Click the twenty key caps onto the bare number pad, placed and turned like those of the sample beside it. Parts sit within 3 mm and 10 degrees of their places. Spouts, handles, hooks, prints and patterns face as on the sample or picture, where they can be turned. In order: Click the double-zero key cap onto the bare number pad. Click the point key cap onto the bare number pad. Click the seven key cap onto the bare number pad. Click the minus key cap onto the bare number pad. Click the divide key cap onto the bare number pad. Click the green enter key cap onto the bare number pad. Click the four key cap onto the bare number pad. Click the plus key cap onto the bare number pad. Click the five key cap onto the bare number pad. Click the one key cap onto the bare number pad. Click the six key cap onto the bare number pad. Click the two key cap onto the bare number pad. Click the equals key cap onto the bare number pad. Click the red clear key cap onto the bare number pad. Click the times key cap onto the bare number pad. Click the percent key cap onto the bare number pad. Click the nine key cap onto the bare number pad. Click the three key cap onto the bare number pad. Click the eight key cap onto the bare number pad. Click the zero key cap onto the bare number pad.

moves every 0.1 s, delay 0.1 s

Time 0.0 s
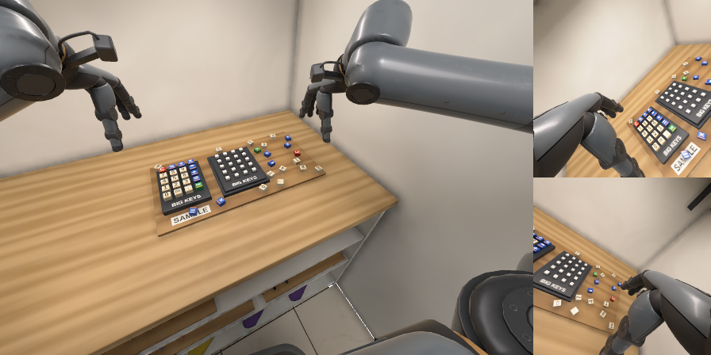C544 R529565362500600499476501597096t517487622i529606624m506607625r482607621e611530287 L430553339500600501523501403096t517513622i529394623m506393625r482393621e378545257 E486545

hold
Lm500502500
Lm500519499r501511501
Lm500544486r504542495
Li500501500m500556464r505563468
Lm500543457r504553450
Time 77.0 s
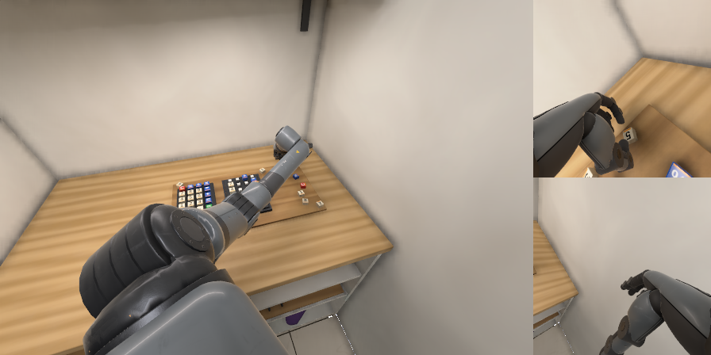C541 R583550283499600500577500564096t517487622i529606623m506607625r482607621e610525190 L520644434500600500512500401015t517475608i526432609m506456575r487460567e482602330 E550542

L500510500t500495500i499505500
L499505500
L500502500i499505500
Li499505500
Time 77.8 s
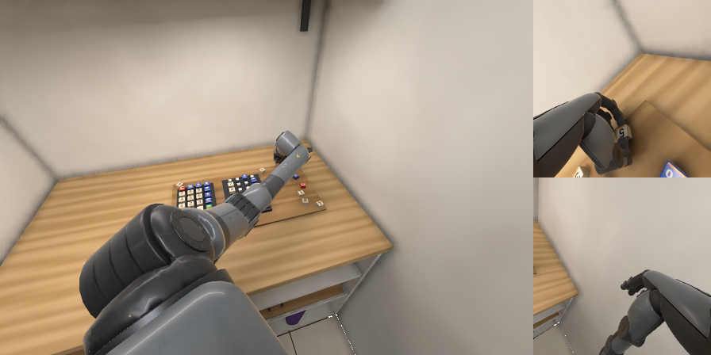C541 R583550283499600500577500564096t517487622i529606623m506607625r482607621e610525190 L520647434500600500513500401007t517471607i525439608m506456573r487460565e482602329 E550542

L498485499500503500500t504478490i499520488m500500497r500500497
L496477496500508500500m500500497r500500497
L492474491500516500500m500500497r500500497
L487476487500524500500m500500497r500500497
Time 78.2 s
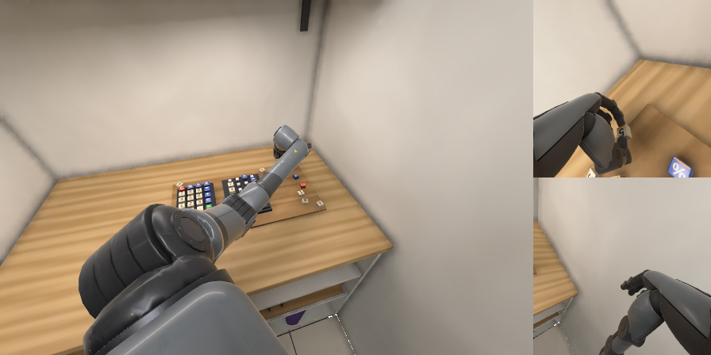C541 R583550283499600500577501564096t517487622i529606623m506607625r482607621e610525190 L518638432500600501500501400006t517470607i525439609m506456569r487460561e477604328 E550542

L482485482499533500500t504480490m500500497
L478494479499540500500t503481491i498519488m500500497r500499497
L475499477499545499500m500500497
L474500475499547499500t503482491i498518488m500500497
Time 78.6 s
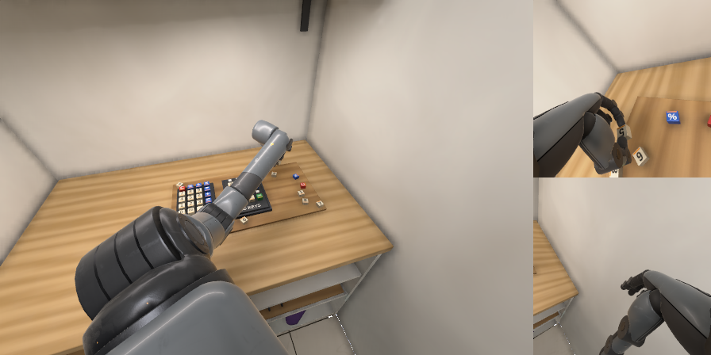C541 R583550283499600500577501564096t517487622i529606623m506607625r482607621e610525190 L509634424499600501447500415006t516470607i525439609m506456566r487459558e461608325 E550542

L475500474499547499500i499518489m500499498r500499499
L475499474499548499500t504483492i499517489
L475499475499548499500m500499499r500499499
L474499475499548499500r500499499
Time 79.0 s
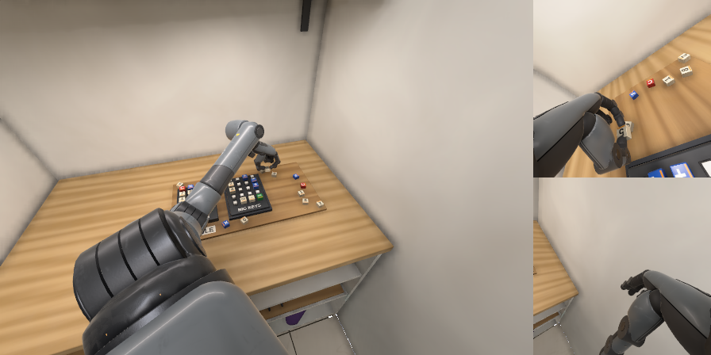C541 R583550283499600500577500564096t517487622i529606623m506607625r482607621e610525190 L498634413499600501405499469007t516470607i525439609m506455564r487458557e447603326 E550542

L474499475499548499500
L474499475499548499500
L475499475499547500500e493479513
L475499475499546500500e484470513
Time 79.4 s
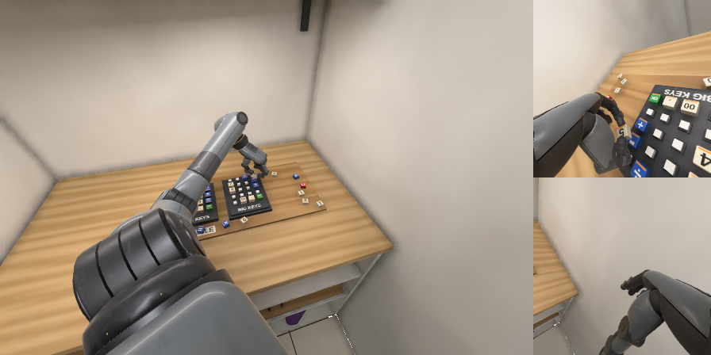C541 R583550283499600500577500564096t517487622i529606623m506607625r482607621e610525190 L487634402500600502408499539007t516470607i525439609m506455563r486457556e443595330 E550542

L476500477499543500500e479463513
L477500479499539501500e481463511
L481502483499531501500e487470509
L486505488499522500500e492478506
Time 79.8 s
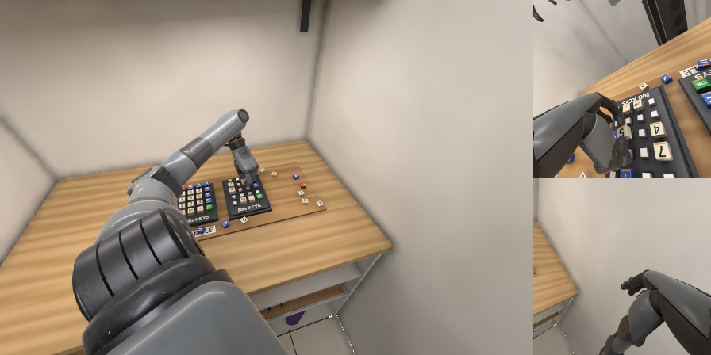C541 R583550283499600500577500564096t517487622i529606623m506607625r482607621e610526190 L478635393499600501444499583007t516470607i525439609m506455563r486457556e435581335 E550542

L492506493499513500500e496486504
L496506497499506500500e500493503
hold
hold
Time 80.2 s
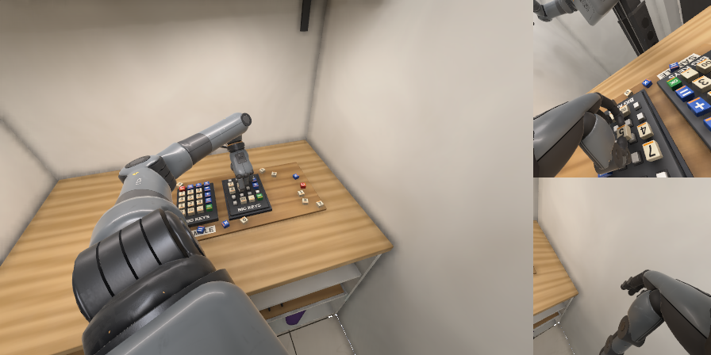C541 R583550283499600500577500564096t517487622i529606623m506607625r482607621e610525190 L476637391500600500455500589007t516470607i525439609m506455563r486457556e434577336 E550542

hold
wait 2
L499505500499498498500
L498510501498496496500t503487495i499513493
L498511501499496497500t501496499i500505498
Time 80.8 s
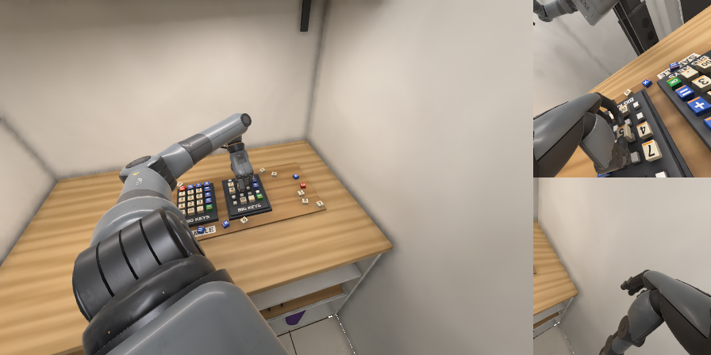C541 R583550283499600500577500564096t517487622i529606623m506607625r482607621e610525190 L476639391502600499453502588007t516470607i525439609m506455563r486457556e434578336 E550542

L500508500t500501500i500499500
L500506500t500502500
L500504500t500502500i500498500
L500501501t500503500i500498500
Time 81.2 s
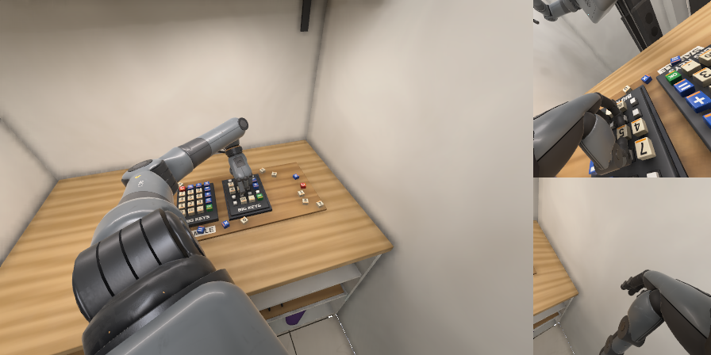C541 R583550283499600500577500564096t517487622i529606623m506607625r482607621e610525190 L476642391504600499451503587009t516472607i525438610m506455563r486457556e435580335 E550542

L499499501500501500500i500497500
L500494500501503502500t500503500
L502490498502505504500t501497500i500504499m500501512r500503510
L502491498502504503500t501491500i499506499e497492502
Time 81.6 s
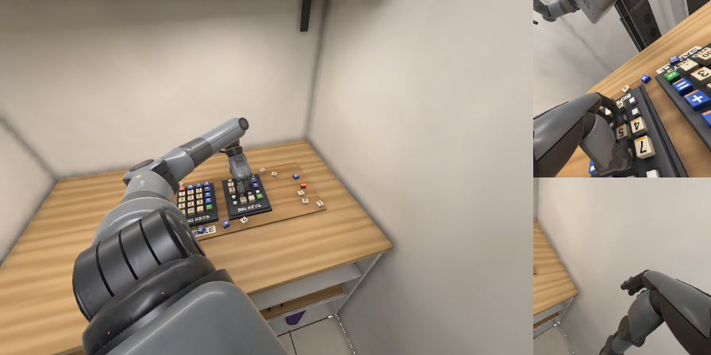C541 R583550283499600500577500564096t517487622i529606623m506607625r482607621e610525190 L476641391502600500454501589014t516475607i526435610m506455563r486457556e435578335 E550542

Lt501489500e498492503
Lt501497500i500505500
L500501501e501496503
L500503500t500502500e500495502
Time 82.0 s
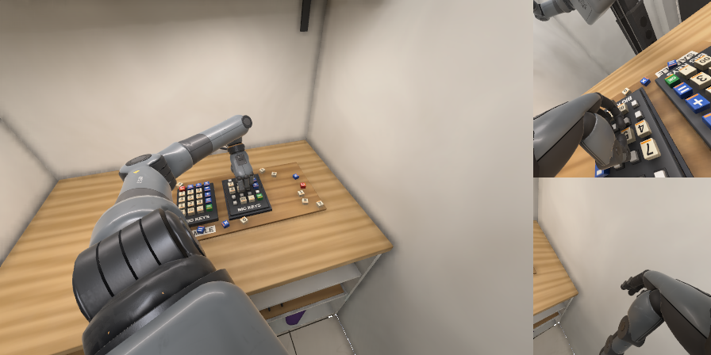C541 R583550283499600500577500564096t517487622i529606623m506607625r482607621e610525190 L476639391500600501456499590001t517466608i525442609m506456575r487460566e434576336 E550542

L500503500t500499500e501499501
L500505499t500497500
L500507500t500499499i500502499
L500510500t501494498i500507497m500500497r500499498
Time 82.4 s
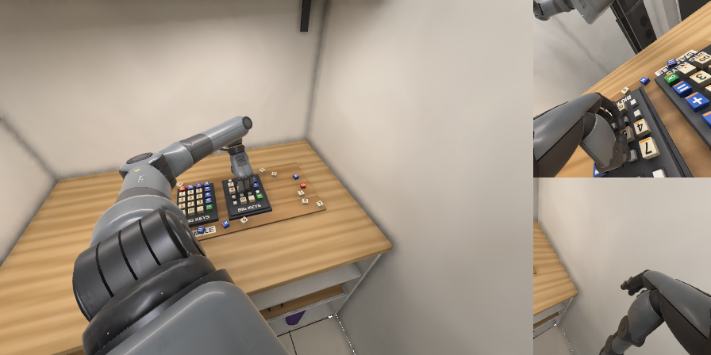C541 R583550283499600500577500564096t517487622i529606623m506607625r482607621e610526190 L476640391500600501456499590000t518466607i525444608m506456575r487460566e434576337 E550542

L500512500t501490496i499511494r500500497
Lm500500497
Li500505498m500500497r500500497
L500509500499500500500t501497500i500501500m500500497r500500497
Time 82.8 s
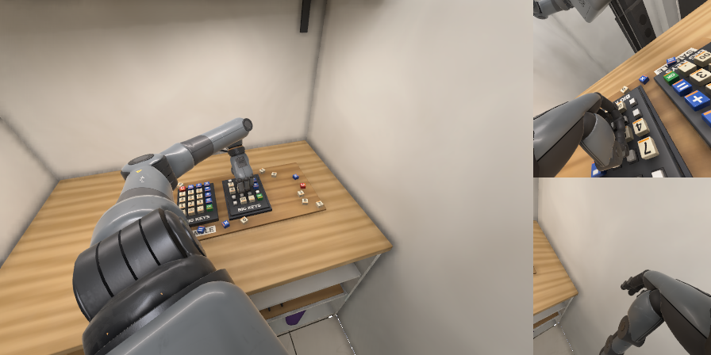C541 R583550283499600500577500564096t517487622i529606623m506607625r482607621e610526191 L476641392500600501456499590000t518461604i524450605m506456572r487460563e434576337 E550542

Lt500499501i500500501m500500497
L500508500t500501502i500498502m500500497r500500497
L500506500t500502503i500497503m500500497
L500503500
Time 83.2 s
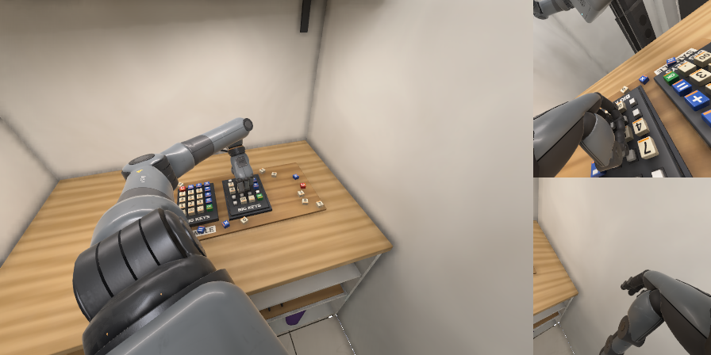C541 R583550283499600500577500564096t517487622i529606623m506607625r482607621e610526190 L476641392500600501456499590000t518461604i524450605m506456568r487460560e435576337 E550542

L500498500t500505503i501493503m500500501r500500501
L501494500500499500500t499510503i501488503m500501505r500500505
L511492500500491500500t499513503i501485502m500501507r500500507
L524492500500481500500t499510501m500500506
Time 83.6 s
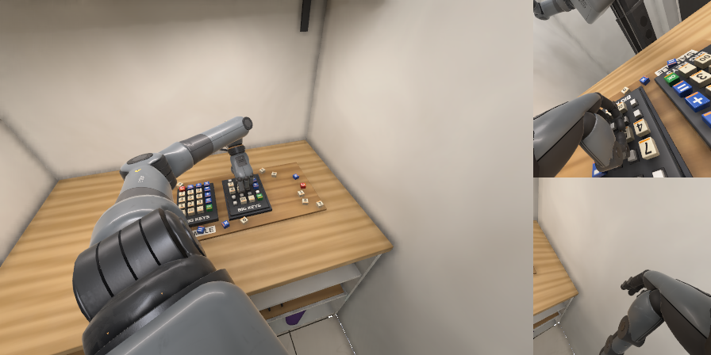C542 R583550283499600500577501564096t517487622i529606623m506607625r482607621e610525190 L477639391499600501454499589002t518467607i525441608m506456570r487460562e434576336 E550542

L539493500500468500500
L552494501500457500500
L558496502500452499500m500500501r500500501e488502492
L559499502501451499500
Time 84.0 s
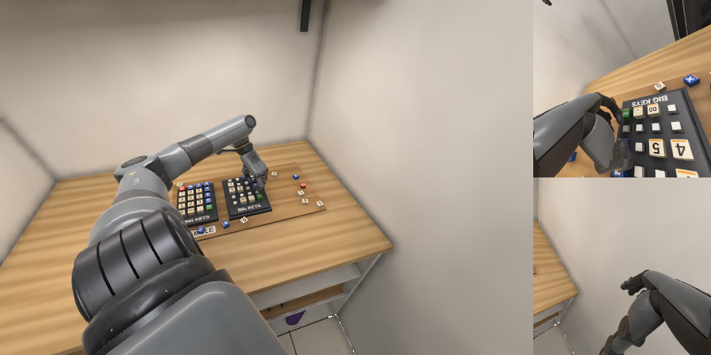C541 R583550283499600500577500564096t517487622i529606623m506607625r482607621e610526190 L495637391498600500416499554014t517475607i526432609m506456574r487460566e430577334 E550542

L556500501501454499500
L553500500501456499500
L551503501501458499500
L549506501501459499500
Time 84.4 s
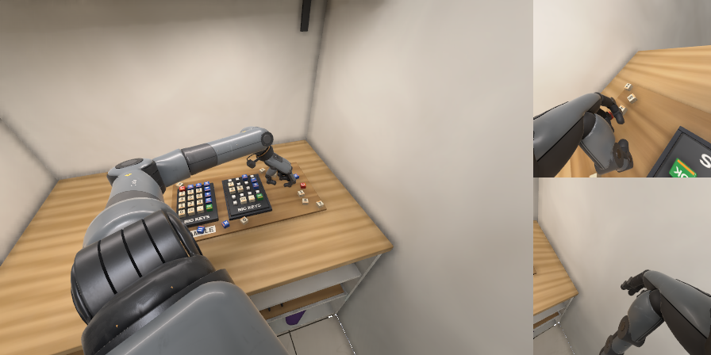C541 R583550283499600500577500564096t517487622i529606623m506607625r482607621e610525190 L519637392498600500401498489014t517475607i526432609m506456575r487460567e430577334 E550542

L542507500502466499500
L528507499502479499500
L514506499501489499500
L504503500
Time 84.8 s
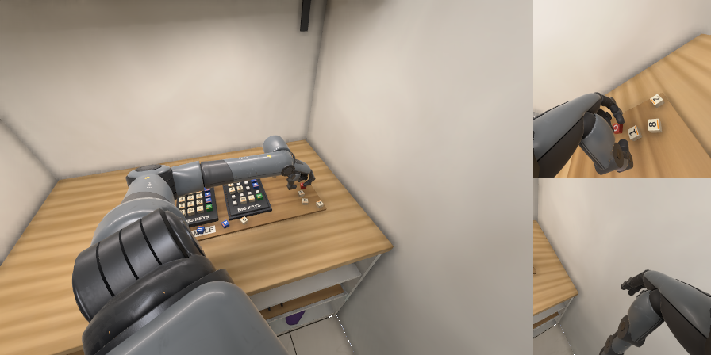C541 R583550283499600500577500564096t517487622i529606623m506607625r482607621e610525190 L534639391499600500414499449014t517475607i526432609m506456575r487460567e436584334 E550542

hold
L500500500501500500500
L500500500
hold
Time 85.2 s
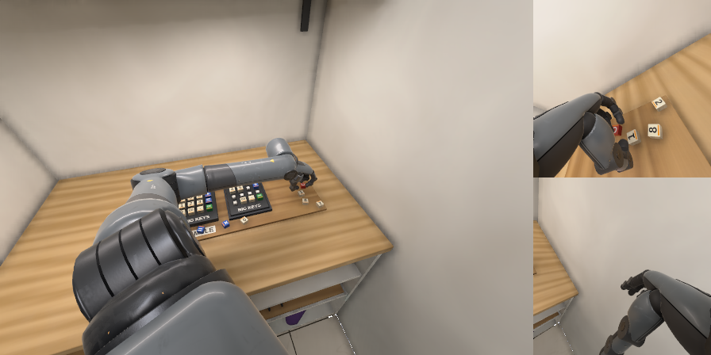C541 R583550283499600500577500564096t517487622i529606623m506607625r482607621e610525190 L535640391500600500415500448014t517475607i526432609m506456575r487460567e436584334 E550542

hold
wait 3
L499500501
hold
hold
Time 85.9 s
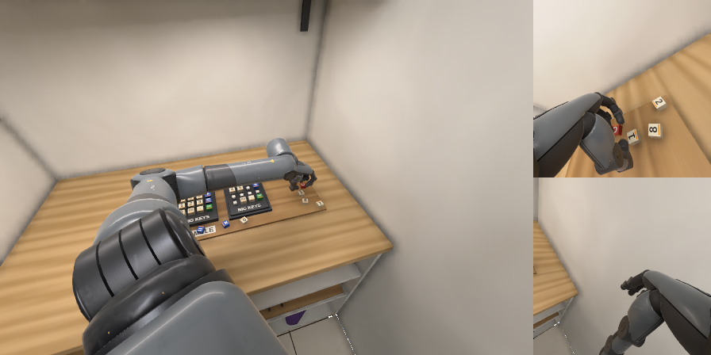C541 R583550283499600500577500564096t517487622i529606623m506607625r482607621e610525190 L534640392500600501415500448014t517475607i526432609m506456575r487460567e436584334 E550542

hold
L501507499500501500500
L501514498
L501516498500501500500
L500515499t501497500i500502500
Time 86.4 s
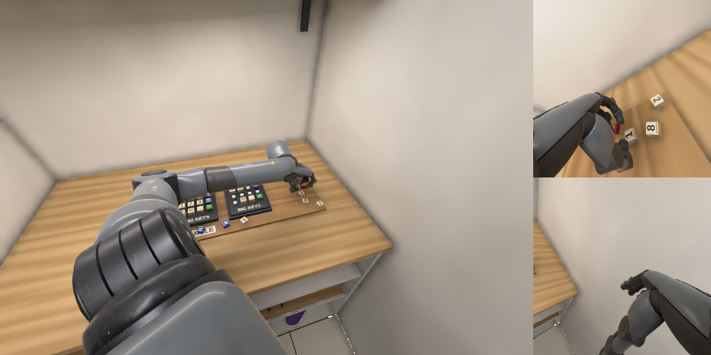C541 R583550283499600500577500564096t517487622i529606623m506607625r482607621e610525190 L534643391500600500414500449014t517475607i526432609m506456575r487460567e437586333 E550542

L500510500t500495500i499508500
L499505500i499505500
L500501500t500497500i500505500
Lt501499499i500503499
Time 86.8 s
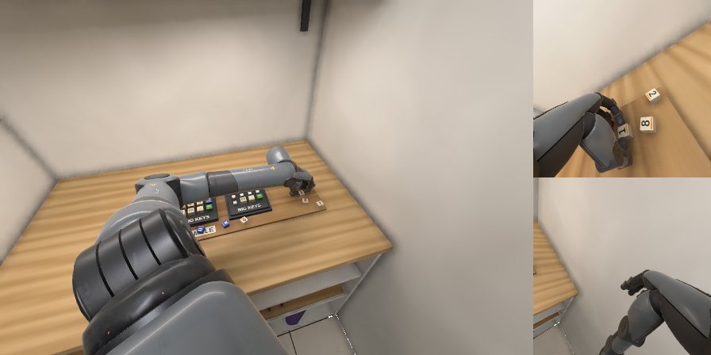C541 R583550283499600500577500564096t517487622i529606623m506607625r482607621e610525190 L534647391500600500414500449008t517471608i525437609m506456575r487460567e437587333 E550542

Lt502491496i499511495m500500497r500500498
Lt503483492i499517490r500500497
L500498500t503480491i499518488m500500497
L499494500t503479490i498521487m500500497r500500497
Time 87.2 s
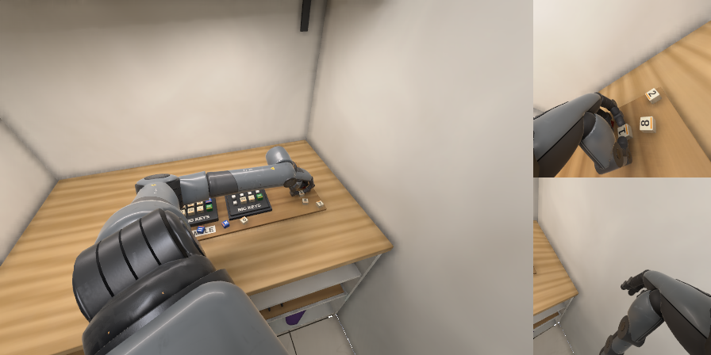C541 R583550283499600500577500564096t517487622i529606623m506607625r482607621e610525190 L535647391500600500414500449007t517470607i525439609m506456572r487460565e437587333 E550542

L492485499t503479490m500500497r500500497
L482477497m500500497
L466473495500501500500m500500497r500500497
L453475494500502500500e461469486
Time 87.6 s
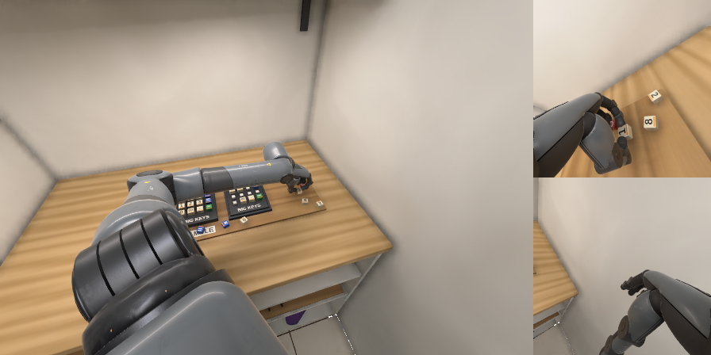C541 R583550283499600500577501564096t517487622i529606623m506607625r482607621e610525190 L529640390500600501414500449006t516470607i525439610m506456569r487460562e429580332 E550542

L445484492500502500500t504481490i499519487m500500497r500500497
L443494492499502500500t504482491i499518488m500500497r500499497
L442499492499503500500m500500497
L442500492m500499498
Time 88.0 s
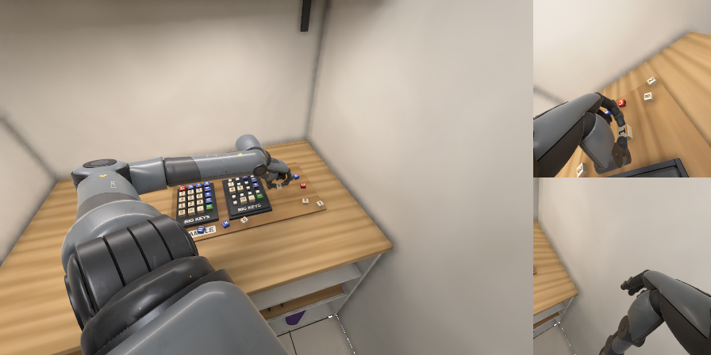C541 R583550283499600500577501564096t517487622i529606623m506607625r482607621e610525190 L506634388500600501412501452006t517470607i525439610m506456565r487459558e413568322 E550542

L441501492500502501500t503483492i499517489m500499498r500499499
L442501492500502501500
L447502493499502500500r500498499
L454505494t503484492
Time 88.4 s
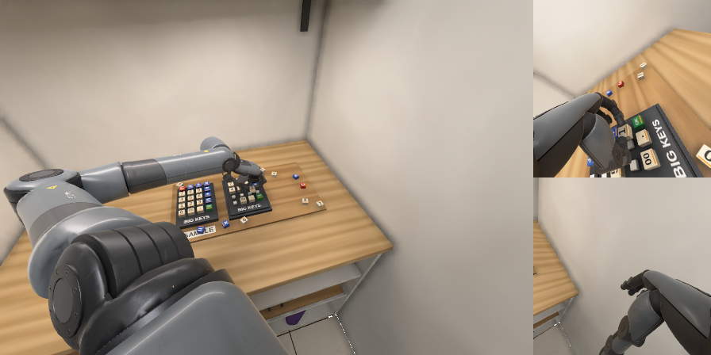C541 R583550283499600500577501564096t517487622i529606623m506607625r482607621e610525190 L481635384500600501411500455007t517470607i525439610m506455563r487458557e402568307 E550542

L470506497
L484506499500501501500
L494503500
hold
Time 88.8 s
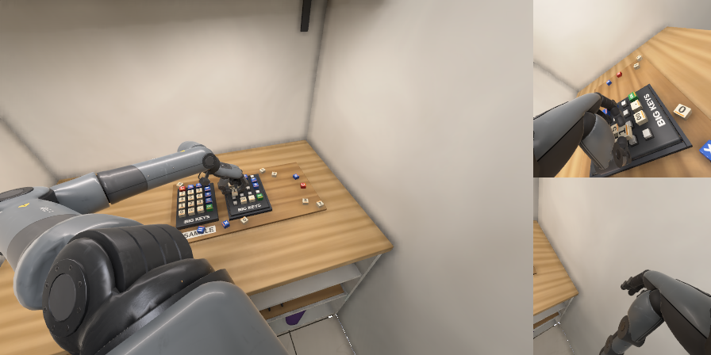C541 R583550283499600500577500564096t517487622i529606623m506607625r482607621e610525190 L470637383500600501410500456007t517470607i525439610m506455563r486457556e400569302 E550542

hold
hold
hold
L499505499500496498500
L498510499501493496500
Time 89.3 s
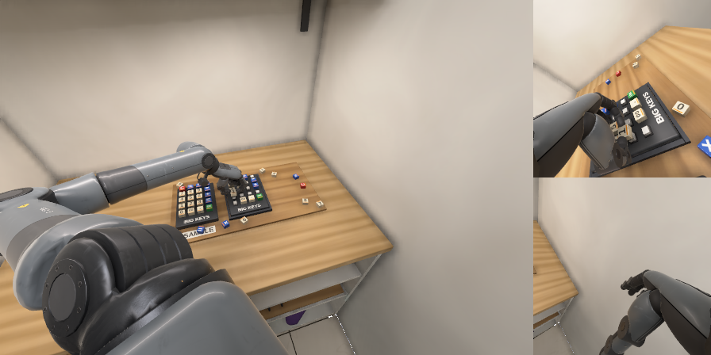C541 R583550283499600500577500564096t517487622i529606623m506607625r482607621e610525190 L470638383500600501411501454007t517470607i525439610m506455563r486457556e400569301 E550542

L498510499501495497500
L499508500
L500508500
L500509500
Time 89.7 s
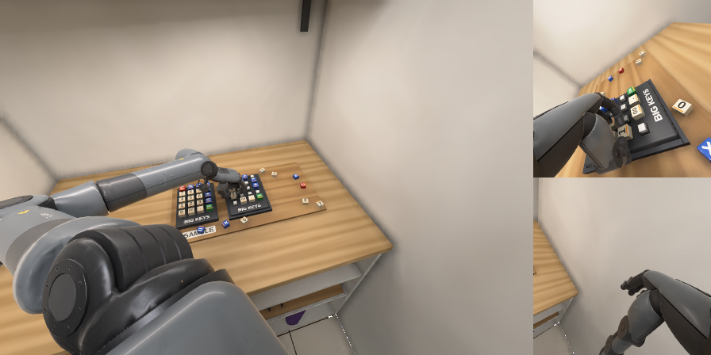C541 R583550283499600500577500564096t517487622i529606623m506607625r482607621e610525190 L469641383503600502413504450007t517470607i525439609m506455563r486457556e400571300 E550542

L500509500
L499511500t504482493i499518489
L499511500t504481492i499519488
Lt504480491
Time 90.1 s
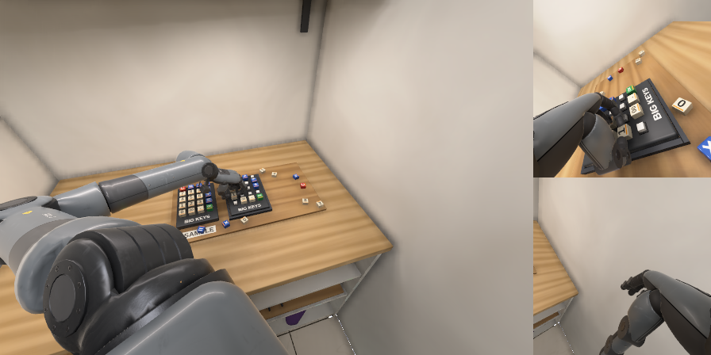C541 R583550283499600500577500564096t517487622i529606623m506607625r482607621e610526191 L470642384504600503413504450007t516471607i525439609m506455563r486457556e400572301 E550542

Lt504479490i499520487
hold
L499510500t503484493i499516491
L499506500t501494498i500506497
L499502500t500501500i500500501
L499501500t500502500i500499500
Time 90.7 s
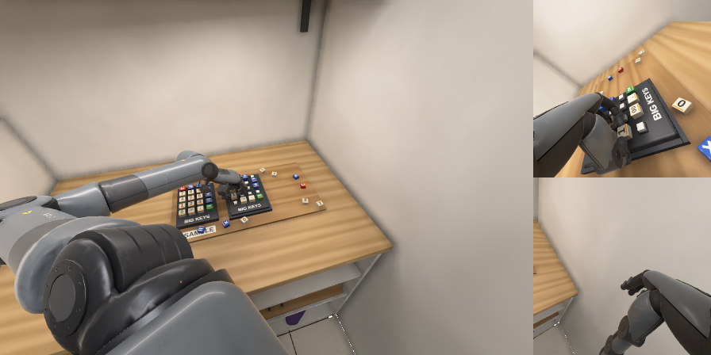C541 R583550283499600500577500564096t517487622i529606623m506607625r482607621e610526190 L469642383503600502413504450007t516471606i525439609m506455563r486457556e400572300 E550542

L499498500t500503500i500498500
L500493500t500503501i500497500
L501489501500499500500t500504500i500496500
L507487506500494500500t500502500i500495500m500500502r500501502
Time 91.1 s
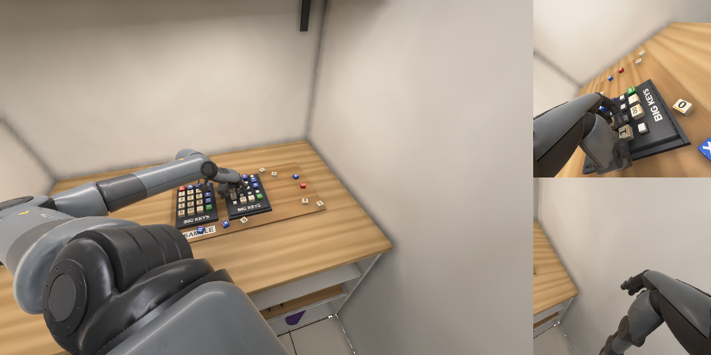C541 R583550283499600500577500564096t517487622i529606623m506607625r482607621e610525190 L469639383503600502414504450013t516475607i526436609m506455563r486457556e400571300 E550542

L515488514500488500500m500501506r500502505
R500500501 L525493525499480501500t501500501m500502507r500503506
L534498534499474501500m500501507r500502507
L539500538500471501500m500500506r500501505
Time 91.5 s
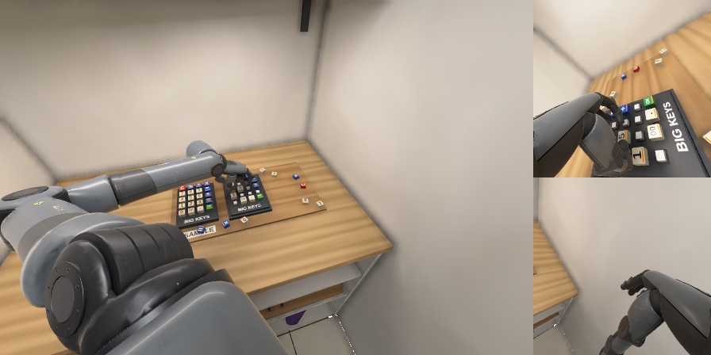C541 R583550283500600500577500564096t517487622i529606623m506607625r482607621e610525190 L479636393502600500430502428015t517476607i526432609m506457570r487460562e404572309 E550542

R501501500 L541500539500470501500r500500504
L541500539500469501500
R500500499 L540500538501469501500m500500501
L538503536501471501500m500500501r500500501
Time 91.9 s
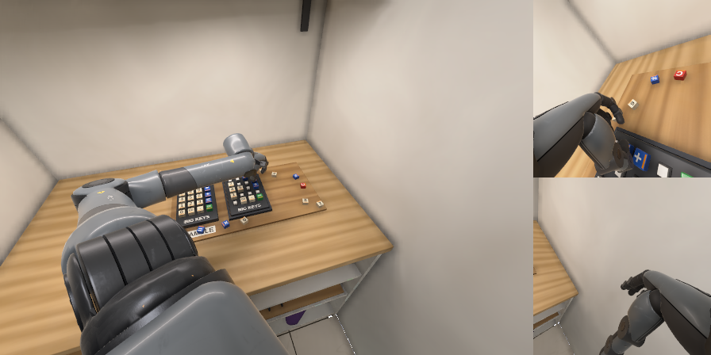C541 R583550283500600500577500564096t517487622i529606623m506607625r482607621e610525190 L497636410500600500469500405015t517476608i526432609m506456574r487460566e422583325 E550542

L534506532500475501500
L524507522500482500500
L513507511501490500500
L505505503501496501500
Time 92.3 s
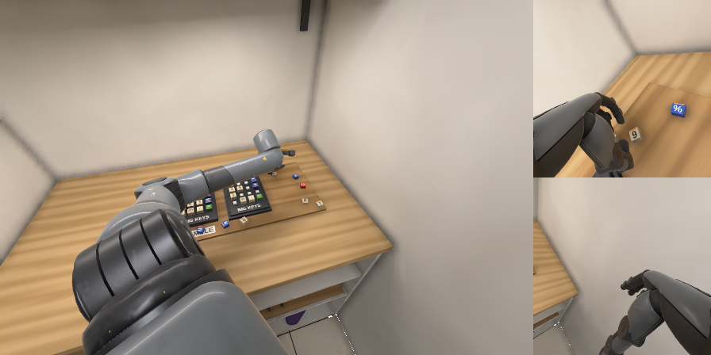C542 R583550283499600500577500564096t517487622i529606623m506607625r482607621e610525190 L507639419500600500496500400015t517476608i526432609m506457575r487460567e439590332 E550542

L500501501
L499500500500500500500
hold
L501501500
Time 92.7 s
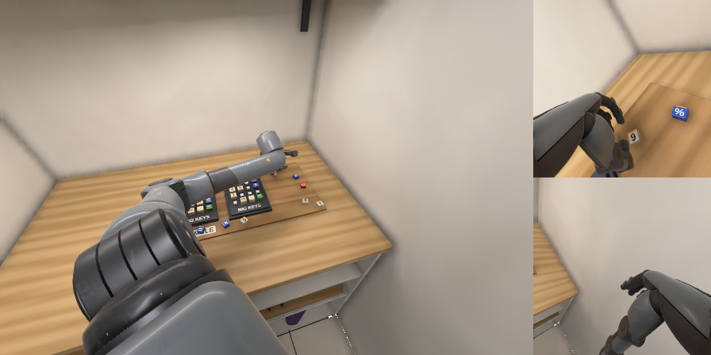C541 R583550283499600500577500564096t517487622i529606623m506607625r482607621e610525190 L507639420499600500497500400015t517476608i526432609m506457575r487460567e440591332 E550542

hold
L501500499
hold
hold
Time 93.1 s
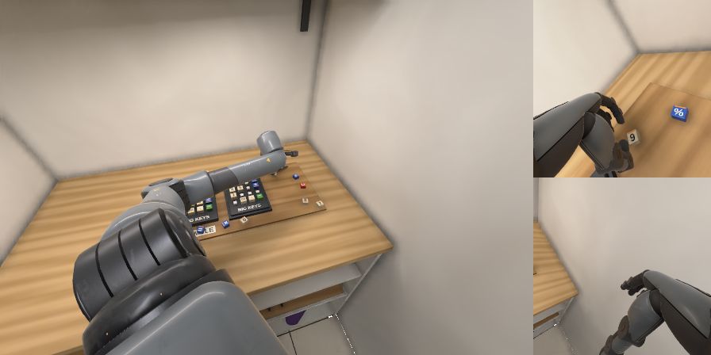C541 R583550283499600500577500564096t517487622i529606623m506607625r482607621e610525190 L508639420499600500497500400015t517476608i526432609m506457575r487460567e441591333 E550542

hold
L501507500
L501513499
L501515499500499500500
L500514500t500497500i500503500
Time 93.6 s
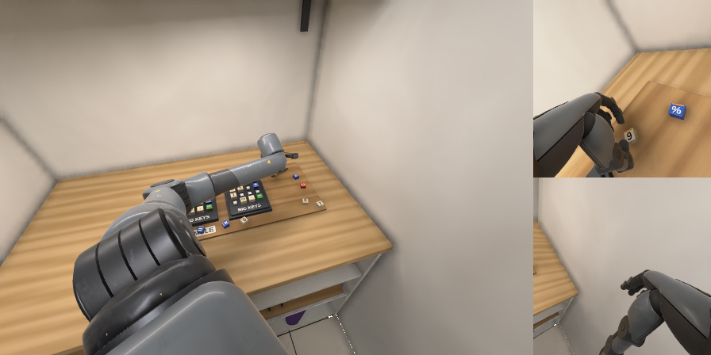C541 R583550283499600500577500564096t517487622i529606623m506607625r482607621e610525190 L508643420499600500497500400015t517476608i526432609m506457575r487460567e442593332 E550542

L500510500t500491500i499508500
L500506500t500497499i500502499
Lt501491497i499508496m500500498r500500498
Lt501500499i500504498m500500499r500500499
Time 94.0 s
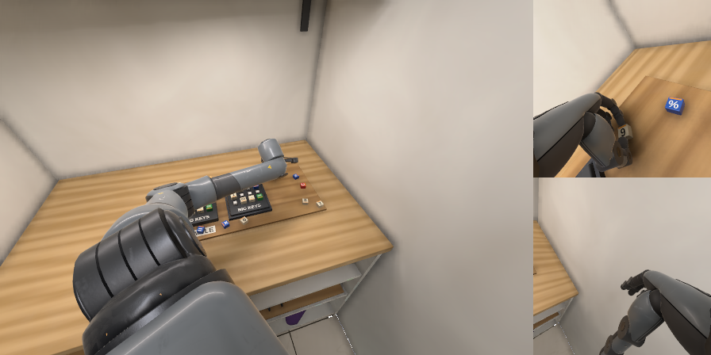C541 R583550283499600500577500564096t517487622i529606623m506607625r482607621e610525190 L508647420500600500498500400008t517471607i525436608m506457575r487460567e442594331 E550542

Lt501492496i499512495m500500498r500500498
Lt502484493i498518491m500500497r500500497
L500497500t503481491i499518489
L499493499500501500500t503479490i498520488m500500497r500500497
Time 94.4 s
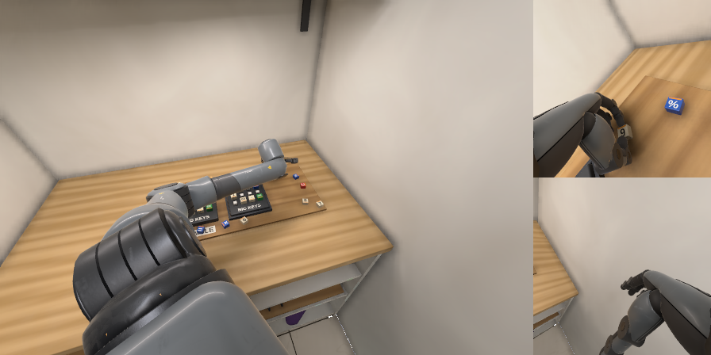C541 R583550283499600500577500564096t517487622i529606623m506607625r482607621e610525190 L508647420500600500498500400007t517471607i525439608m506456572r487460564e442594331 E550542

L499485498500504500500i498521487m500500497r500500497
L498478496500509500500m500500497
L494474494500518500500m500500497r500500497
L490475491500528500500t504480490i499519487m500500497
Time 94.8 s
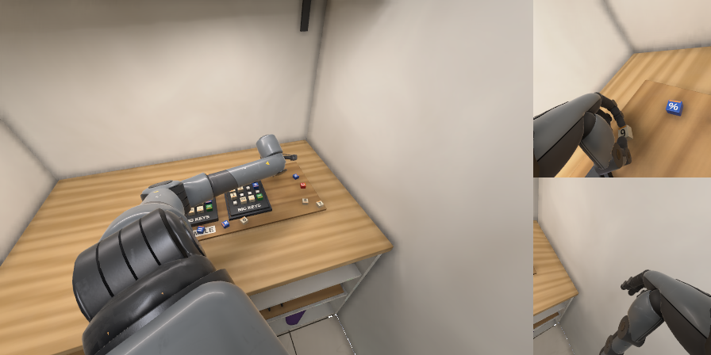C541 R583550283499600500577501564096t517487622i529606623m506607625r482607621e610525190 L507640418499600501488501401006t516470608i525439609m506456568r487460560e436589331 E550542

L488484487499538500500t504481491i499518488m500500497r500499497
L486494484499544500500t504482491i499517489m500500497
L486499485499544499500t503483492m500499498
L487499486499543499500i499516490r500499499
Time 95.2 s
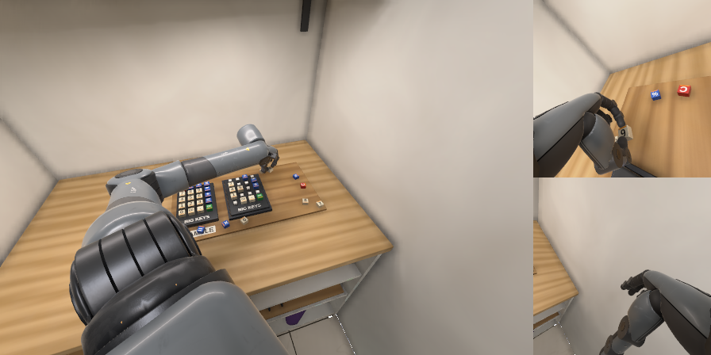C541 R583550283499600500577500564096t517487622i529606623m506607625r482607621e610525190 L502635413499600501436500423006t517470608i525439609m506456565r487459557e424577329 E550542

R501500500 L487499486500544499500t503484492m500499499
L487499485500545499500r500499499
L486500483499546500500i499515490
L486500483498547500500t503484493
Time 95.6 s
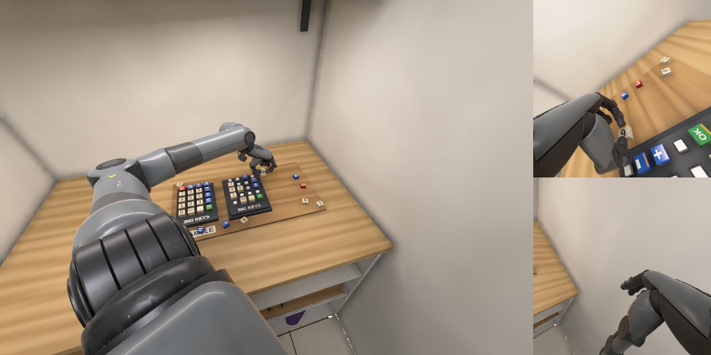C541 R583550283499600500577500564096t517487622i529606623m506607625r482607621e610525190 L496634407499600502403500478007t517471608i525439609m506455563r486458556e424575330 E550542

L485500482498549500500
L485500482499550500500
L485500482499549500500
L486500483499546501500
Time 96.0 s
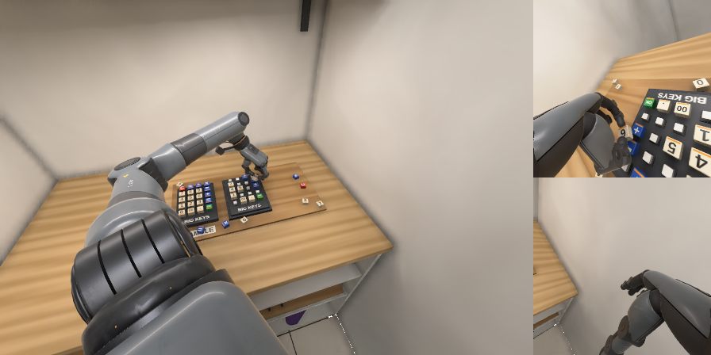C541 R583550283499600500577500564096t517487622i529606623m506607625r482607621e610525190 L489634399500600502412499548007t517470608i525439609m506455563r486458556e433577335 E550542

L488501485499541501500
L490504488499532501500
L493507492499521501500
L496507495499512501500
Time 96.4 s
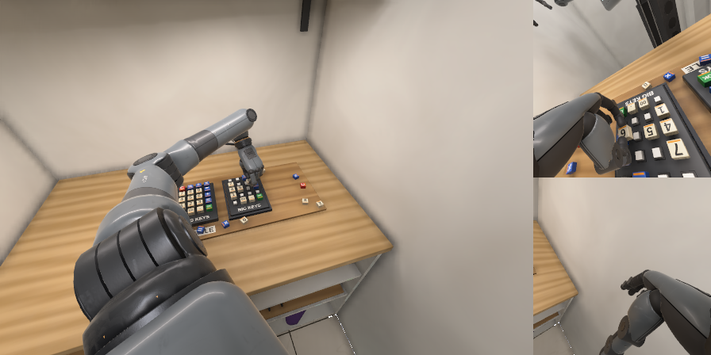C541 R583550283499600500577500564096t517487622i529606623m506607625r482607621e610525190 L484635394500600501449499586007t517470608i525439609m506455563r486458556e438577338 E550542

L498505498
hold
hold
L500500500500501500500
